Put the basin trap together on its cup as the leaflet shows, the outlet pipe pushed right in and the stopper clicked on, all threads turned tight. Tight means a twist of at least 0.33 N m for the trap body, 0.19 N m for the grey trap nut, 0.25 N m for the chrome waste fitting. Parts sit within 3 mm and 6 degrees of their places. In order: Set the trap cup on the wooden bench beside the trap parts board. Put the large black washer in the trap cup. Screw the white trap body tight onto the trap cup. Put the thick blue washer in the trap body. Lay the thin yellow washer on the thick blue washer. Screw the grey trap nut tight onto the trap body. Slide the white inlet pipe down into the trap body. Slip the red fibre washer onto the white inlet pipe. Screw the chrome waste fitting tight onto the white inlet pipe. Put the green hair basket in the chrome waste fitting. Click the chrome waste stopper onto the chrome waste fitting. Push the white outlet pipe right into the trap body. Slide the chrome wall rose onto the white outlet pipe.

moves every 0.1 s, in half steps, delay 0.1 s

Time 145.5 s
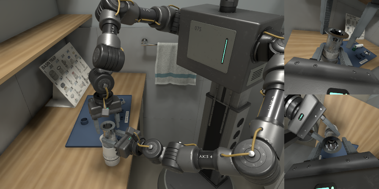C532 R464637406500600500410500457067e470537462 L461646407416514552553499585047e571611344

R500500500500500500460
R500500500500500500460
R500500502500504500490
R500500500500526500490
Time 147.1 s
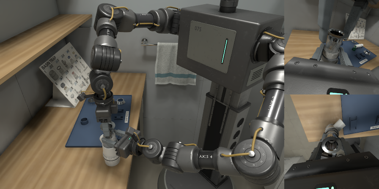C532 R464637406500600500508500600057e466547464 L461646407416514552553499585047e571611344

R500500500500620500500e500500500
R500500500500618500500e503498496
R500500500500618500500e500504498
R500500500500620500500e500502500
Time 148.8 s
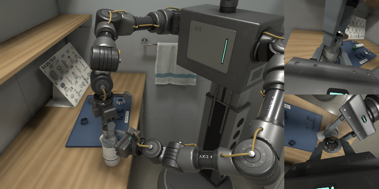C532 R464637406500600500550500414057e465551464 L462646407416514552553499585047e571611344

R500500500500500500509
hold
hold
R500500500500492500500e502492498
R500500500500478500500e502488500
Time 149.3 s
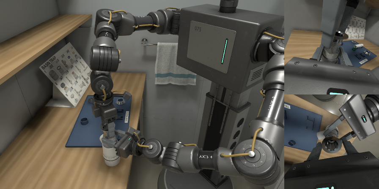C532 R464637406500600500550501413066e465551464 L462646407416514552553499585047e571611344

R500500500500450498500
R502500500500414498500
R500498500500386500500
R500498500500378500500e511468494
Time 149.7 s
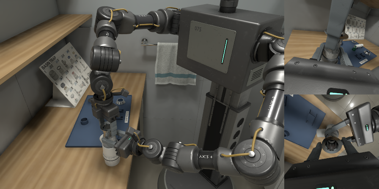C532 R464637406500600500576500435066e465549464 L462646407416514552553499585047e571611344

R500500500500378500500
R500500500500378500500
R500500500500376500500e513470494
R500500500500378500500
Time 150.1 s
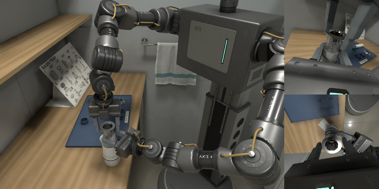C532 R464637406500600500599500516066e467543463 L462646407416514552553499585047e571611344

R500498502500376500500
R502500502500378498500e504490499
R500498500500378498500e500498502
R500500500500376500500e498504502
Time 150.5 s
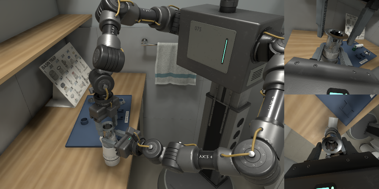C532 R464637406500600500552500586066e470538462 L462646407416514552553499585047e571611344

R500500500500376500500e500500500
R500500500500378500500e500500500
R500500500500376500500e500500500
R500500500500378500500e498502502
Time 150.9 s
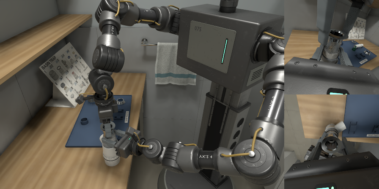C532 R464637406500600500468500595066e470538462 L462646407416514552553499585047e571611344

R500500500500378500500e500500500
R500500500500376500500e500498502
R500500500500376500500e500500500
R500500500500378498500e500500500
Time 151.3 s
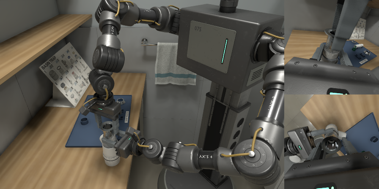C532 R464637406500600500407500537066e470539462 L462646407416514552553499585047e571611344

R500500500500396498500
R500500500500426500500e500500500
R500498500500458500500
R500500500
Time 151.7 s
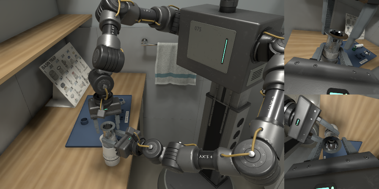C532 R464637406500600500406500467066e470538462 L462646407416514552553499585047e571611344

hold
hold
hold
R500500500500500500460
R500500500500500500460
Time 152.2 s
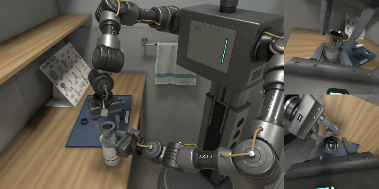C532 R464637406500600500408500460066e470538462 L461646407416514552553499585047e571611344

R500500500500500500460
R502500500500500500460
R500500500500500500490
R500500500500500500490
R500500500500514500490
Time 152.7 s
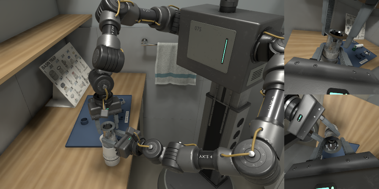C532 R464637406500600501408500460057e470538462 L461646407416514552553499585047e571611344

R500500500500536500500
R500500500500566500500
R500500500500594502500
R500500500500612502500
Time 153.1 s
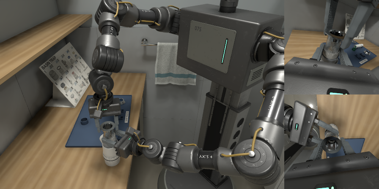C532 R464637406500600501400500491057e469540462 L462646407416514552553499585047e571611344

R500500500500618500500
R500500500500618500500
R500500500500618502500
R500500500500620502500e495510503
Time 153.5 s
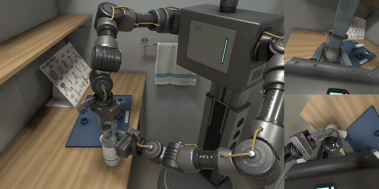C532 R464637406500600500426500567057e466546463 L462646407416514552553499585047e571611344

R500500502500620500500e500500500
R500500502500618500500e500500500
R500500500500618500500e500500500
R500500500500618500500e500502498
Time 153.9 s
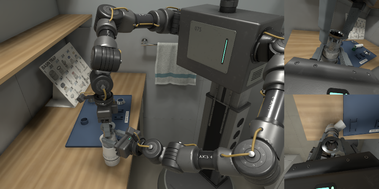C532 R464637406500600500500500600057e465548464 L462646407416514552553499585047e571611344

R500500500502620500500e503500496
R502500500502620500500e502500498
R502500500500618500500e500502500
R502500500500620500500e500500500
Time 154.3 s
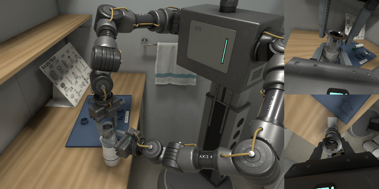C532 R464638406500600500574500567057e466548464 L461646407416514552553499585047e571611344

R500500502500620498500e500502498
R500500500500620498500e503498496
R500500500500618500500e502496498
R500500500500620500500e500502500
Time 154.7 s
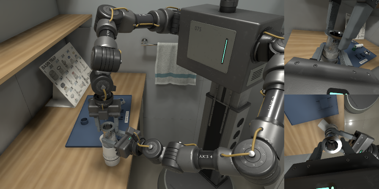C532 R464638406500600500599500489057e465548464 L462646407416514552553499585047e571610344

R500500500500620500500
R500500500500606498500
R500500500500586500500e495514503
R500500500498556500500
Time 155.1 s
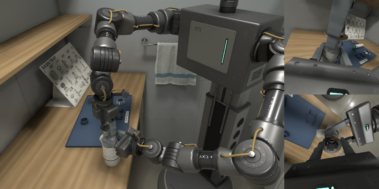C532 R464638406500600501563501422057e465550464 L461646407416514552553499585047e571611344

R500500500498526500500
Re500496500
R500500500
hold
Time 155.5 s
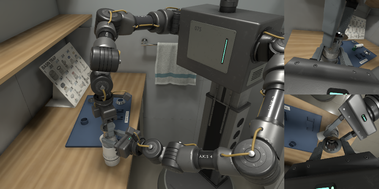C532 R464638406500600500548500412057e465551464 L461646407416514552553500585047e571610344

R500500500500500500510
R500500500500500500509
hold
hold
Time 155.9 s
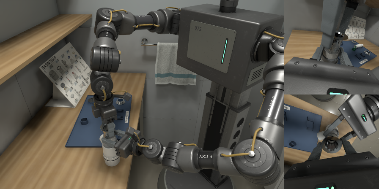C532 R464638406500600501548501412066e465550464 L462646407416514552553500585047e571610344

R502500500500498500500
R502500500500486500500
R500500500500466500500
R500500500500430498500
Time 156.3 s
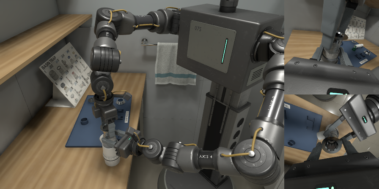C532 R464638406500600500553501415066e465550464 L462646407416514552553500585047e571611344

R500500500500398498500e506476499
R500498500500380500500
R500498500500376500500
R500498500500376500500e511470496
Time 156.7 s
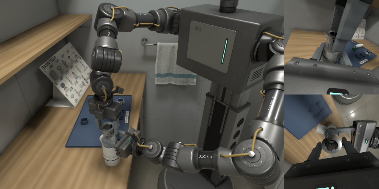C532 R464638406500600501596500471066e466546463 L462646407416514552553500585047e571611344

R500500500500376500500
R500500500500374500500e516466493
R500500500500374500500
R500498502500378500500e504490499
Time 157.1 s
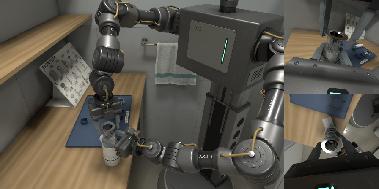C532 R464638406500600500589500546066e469541462 L461646407416514552553500585047e571611344

R500500500500378498500e500500502
R500500500500376498500e498504502
R500498500500378500500e500498502
R502500500500378500500e500500500
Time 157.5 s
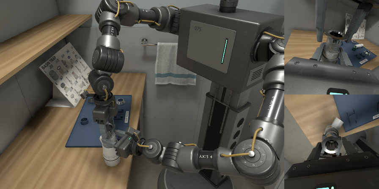C532 R464638406500600500522500598066e470539462 L461646407416514552553499585047e571611344

R500500500500376500500e500500500
R500500500500374500500e498502502
R500500500500376500500e497502504
R500500500500378500500
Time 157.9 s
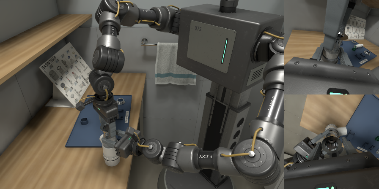C532 R464638406500600500431500573066e470539462 L462646407416514552553499585047e571611344

R500500500500376500500e502496500
R500498500500374500500e498502502
R500500500500380498500
R498500500500410498500e500500500
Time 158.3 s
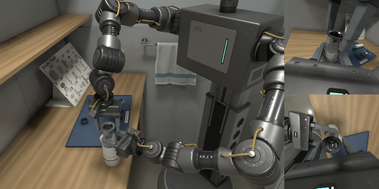C532 R464638406500600500400500494066e470539462 L462646407416514552553499585047e571611344

R500500500500442500500
R500500500500474500500
hold
hold
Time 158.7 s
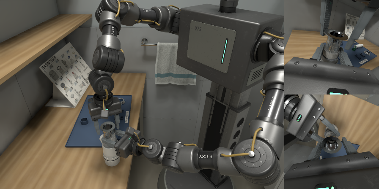C532 R464638406500600500409500460066e470538461 L461646407416514552553500585047e571611344

R502500502500500500460
R502500502500500500460
R500500500500500500460
R500500500500500500490
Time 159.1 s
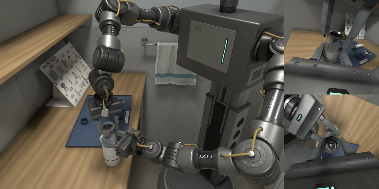C532 R464638406500600500409500459057e470538462 L462646407416514552553500585047e571611344

R500500500500504500490
R500500500500528500490
R500500500500558500500
R500500500500588500500
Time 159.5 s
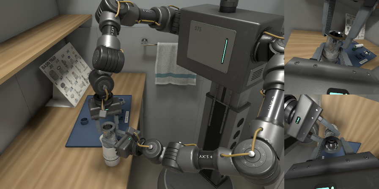C532 R464638406500600500404500471057e470539462 L462646407416514552553499585047e571611344

R500500500500606500500
R500500500500614500500
R500500500500618502500
R500500500500620502500
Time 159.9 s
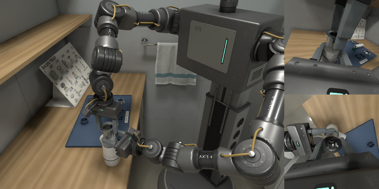C532 R464638406500600500406500534057e467544463 L462646407416514552553499585047e571611344

R500500500500618500500e493516505
R500500500500618500500e498508502
R500500500500618500500e500502500
R500500500500620500500e500500500
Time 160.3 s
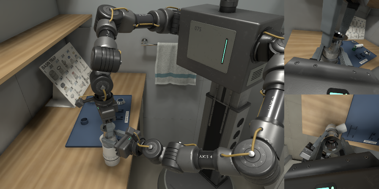C532 R464638406500600500462500592057e465548464 L461646407416514552553499585047e571611344

R500500500500620500500e500502498
R500500500500620500500e503496496
R500500502500620500500
R500500502500618500500e500502498
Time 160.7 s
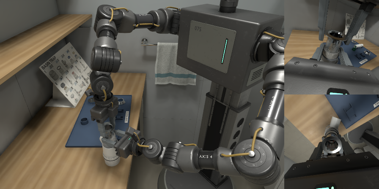C532 R464638406500600500553500585057e465548464 L461646407416514552553499585047e571611344

R500500500500618500500e502496498
R500500500502620500500e502498498
R502500500500616500500e503498496
R500500500500600500500
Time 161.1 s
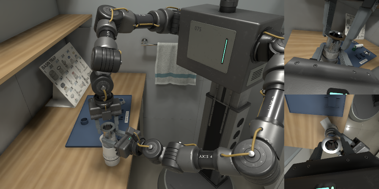C532 R464638406500600500596500528057e465548464 L461646407416514552553499585047e571611344

R500500500500580500500e500502500
R500500500500554498500
R500500500500530498500e502494498
R502500500500518500500
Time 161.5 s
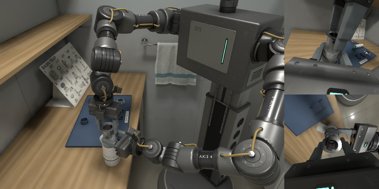C532 R464638406500600500596500470057e465549464 L461646407416514552553499585047e571611344

R502500500500516500500
R502500500500516500500
R500500502500516498500
R500500502500516498500
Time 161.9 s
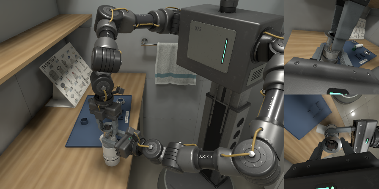C532 R464638406499600500591501458057e466548464 L462646407416514552553499585047e571611344

R500500500500516500500
R500500500500516500500
R500500500500516500500
R500500500500514500500
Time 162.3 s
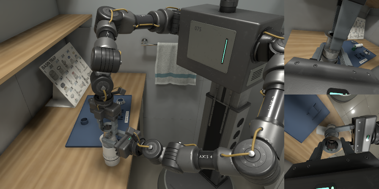C532 R464638406500600500586500448057e465549464 L462646407416514553554499584047e571610344

R500500500500494500500 L500500500500500500500
hold
hold
R500500500500498500500
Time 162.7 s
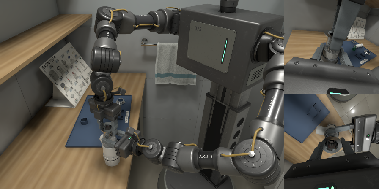C532 R464638406500600500586500449057e465550464 L462646407416514552553500585047e571610344

hold
R500500500500502500500
R500500500500508500500e502494498
R500500500500510500500e502490500
Re500498502
R500500500500506500500
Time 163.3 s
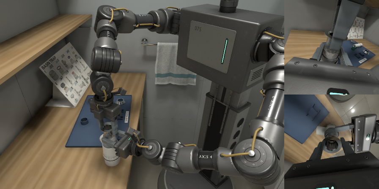C532 R464638406500600500584500446057e466548464 L462646407417514554555499584047e571610344

hold
hold
R500500500500504500512
hold
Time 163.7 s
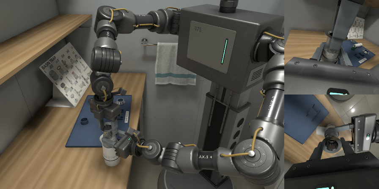C532 R464638406500600500584500445057e465549464 L462646407417514554555499584047e571610344

hold
hold
R500496500500500500500
R500474500
